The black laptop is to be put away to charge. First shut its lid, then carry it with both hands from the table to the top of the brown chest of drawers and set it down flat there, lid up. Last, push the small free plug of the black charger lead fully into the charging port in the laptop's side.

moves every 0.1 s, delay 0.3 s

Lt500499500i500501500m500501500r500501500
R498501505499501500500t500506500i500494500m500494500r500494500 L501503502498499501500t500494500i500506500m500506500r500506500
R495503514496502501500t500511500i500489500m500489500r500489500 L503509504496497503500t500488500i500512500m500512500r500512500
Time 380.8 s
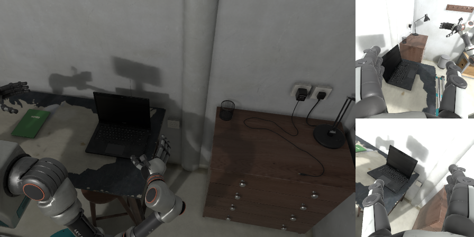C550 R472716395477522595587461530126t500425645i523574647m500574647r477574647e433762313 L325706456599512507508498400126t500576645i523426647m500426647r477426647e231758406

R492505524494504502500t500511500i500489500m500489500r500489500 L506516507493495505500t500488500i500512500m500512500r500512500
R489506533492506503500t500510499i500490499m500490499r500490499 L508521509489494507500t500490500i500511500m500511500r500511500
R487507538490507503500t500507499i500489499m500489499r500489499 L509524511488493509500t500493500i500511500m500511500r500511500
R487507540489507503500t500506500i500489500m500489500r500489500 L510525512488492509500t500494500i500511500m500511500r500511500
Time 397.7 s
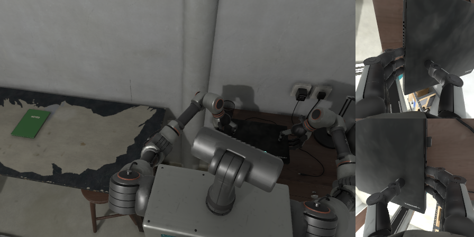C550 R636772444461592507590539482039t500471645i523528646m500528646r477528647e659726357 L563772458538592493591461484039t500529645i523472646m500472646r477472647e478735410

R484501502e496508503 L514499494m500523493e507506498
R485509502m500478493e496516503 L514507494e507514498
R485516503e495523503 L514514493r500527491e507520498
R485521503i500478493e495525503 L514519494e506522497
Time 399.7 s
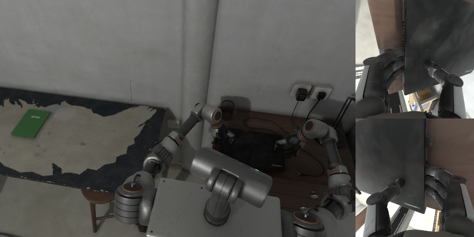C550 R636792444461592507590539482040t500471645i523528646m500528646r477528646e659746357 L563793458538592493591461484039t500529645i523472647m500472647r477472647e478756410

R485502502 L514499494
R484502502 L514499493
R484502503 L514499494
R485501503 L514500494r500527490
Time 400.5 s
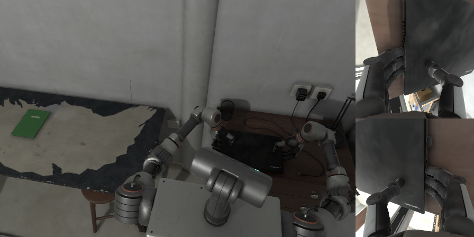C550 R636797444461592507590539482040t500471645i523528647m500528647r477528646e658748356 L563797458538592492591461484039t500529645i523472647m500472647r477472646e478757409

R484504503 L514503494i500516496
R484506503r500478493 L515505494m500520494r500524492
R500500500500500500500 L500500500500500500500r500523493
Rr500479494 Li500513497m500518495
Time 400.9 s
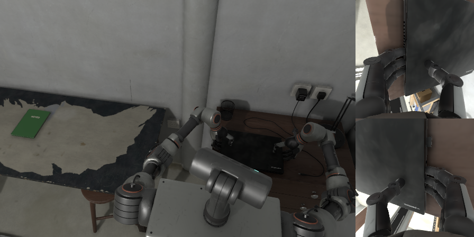C550 R636798444461592508590539482039t500471645i523528646m500528646r477528646e658748356 L563798458539592493591461484037t500529645i523474646m500474645r477474645e478757409

Ri500484495m500485495r500485496 L505498500i500509498m500513496r500517495
Ri500489496m500489496r500489497 Li500505499m500509498r500514496
Ri500491497m500492497r500492498 Li500503499m500508498r500512497
Ri500493498m500493498r500493499 Li500502500m500506499r500511497
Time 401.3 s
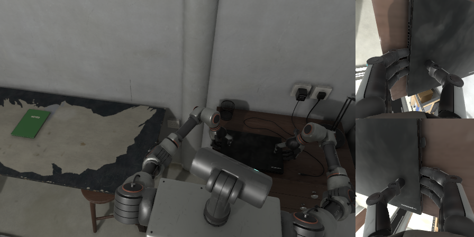C550 R638799444463593507591538482031t500470645i523519645m500519645r477518644e659748356 L562799459537593493591462483031t500530645i523481645m500481644r477481644e477757409

R494496502t500499500i500496498m500496498r500496499 Lt500502500i500499500m500503499r500508498
R497492501t500498500i500498499m500498499r500499500 L504496498i500497501m500501500r500506499
R501487500501501501500i500499499m500500499r500500499 L502495498i500496501m500500501r500505499
R505481499i500501500m500501500r500501500 L499494499i500496501m500499500r500504499
R508475497i500503500m500503500r500503500 L497491500i500495501m500498500r500502499
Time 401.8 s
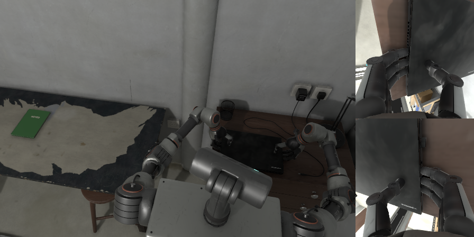C550 R638798444462592507591538482032t500470645i523520645m500520645r477520645e659748356 L562799459538592493591462483032t500530645i523479645m500479645r477479645e477757409

R511469497i500508502m500508502r500507502 L496489500i500495500m500496500r500500499
R510467498i500508502m500508502r500508502 L496489500500501500500i500496500m500493501r500497500
R508472499i500507501m500507501r500507501 L497491501m500494501r500492501
R505481499 L499494501r500491502
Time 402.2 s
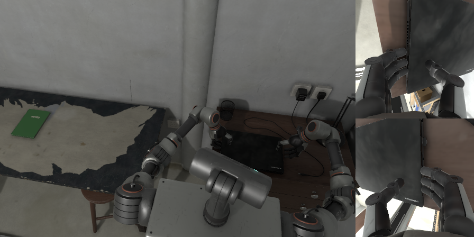C550 R639790443462592509590539481035t500469645i523521645m500521645r477521645e661745355 L561796458538592493591461483036t500531645i523474646m500478645r477480645e476757410

R503490499i500502500m500502500 L500497500
hold
Lm500499500
Lr500499500
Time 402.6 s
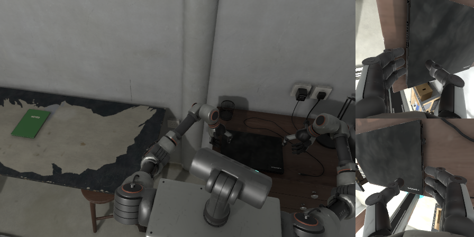C550 R643779442462592509590539481043t500469645i523529646m500529646r477529647e664740356 L560792459538592493590461482042t500532645i523471646m500471646r477474646e475756411

Rt500499500i500502501m500501500r500502500
Rt500491503i500514503m500509503r500512502
Rt500476504i500537501m500524504r500537501
Rt500465502i500554493m500536501r500554493
Rt500463498i500558481m500535498r500552487
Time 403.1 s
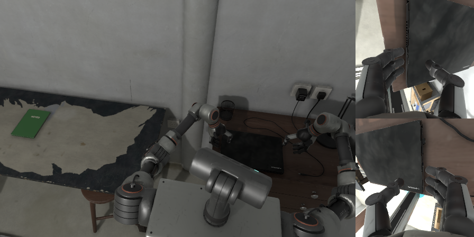C550 R643778442462592508590539481044t500468645i523531647m500530646r477531647e664740356 L560792458538592493590461482043t500532645i523471646m500470646r477470647e475755411

Ri500535485m500524496r500540482
Ri500519488r500520488
Ri500510493r500512491
hold
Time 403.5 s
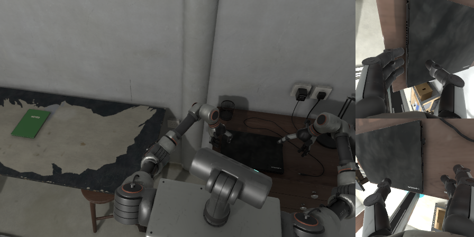C550 R643778442462592508590539481115t500435648i523588640m500567649r477586641e664740356 L560792458538592493590461483043t500532645i523471646m500470646r477470647e475756411

R500500500499501500500t500502499m500496500 L500500501t500499500r500501500
R501502498499504499500t500508499m500490500 L501501504500500502500t500493499i500503500m500503500r500504500
R503503495498508497500t500511499m500488500 L503501508500500504500t500499500i500500501m500501500r500501500
R506504491497513496500t500510499m500489499 L505502511501500505500t500492498i500504499m500505499r500504499
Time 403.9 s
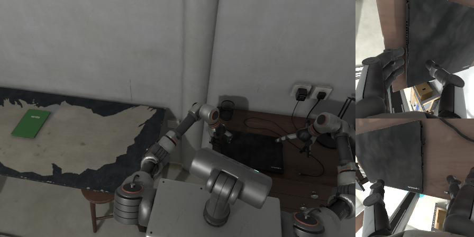C550 R643778442462592508590539481126t500425646i523602630m500574647r477602630e664740356 L560792458538592493590461482043t500532645i523471646m500470646r477470647e475756411

R508506490497515495500t500509500m500489500 L505503514502500506500t500501500i500501500m500501500r500499500
R508506489497516494500t500507500m500489500 L506504514502500507500i500501500r500499500
R507506489497516494500t500507500m500488500e505503487 L506506512501500506500t500503501i500499500
R507506490497516495500t500506499m500488499 L506510507501500503500i500499500m500499500
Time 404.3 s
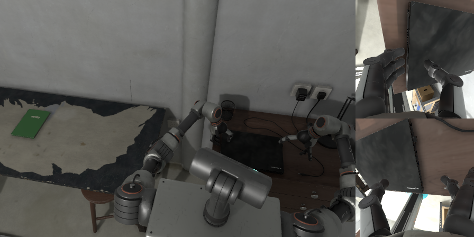C550 R645780440468594510588534466106t500437645i523602630m500560647r477603629e665740353 L561793463533594493593467482036t500527644i523473646m500473646r477473646e479752413

R507506490496516495500t500507499m500488494 L505513503501499502500
R507506490496516494500t500508500m500488489 L504512500
R507506489496516494500t500509500m500487485 L502509500
R507506490497516495500t500509498m500489489 L501510500500500500500
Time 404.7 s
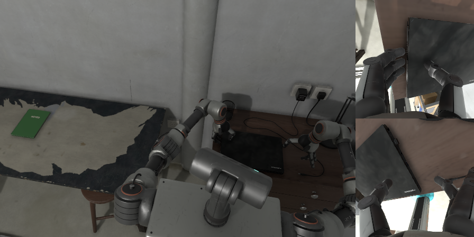C550 R649782435479597513579524444084t500444645i523602630m500546646r477603629e668741347 L564797467526596494595474482039t500529645i523472646m500473646r477472646e486745415

R508507491497516495500t500509494m500489494 L500511500
R508508491496516495500t500510491m500497498 L500511500t500502501
R508508492496516495500t500510488m500495499 Lt500502502
R508508492496516494500t500512488m500497500
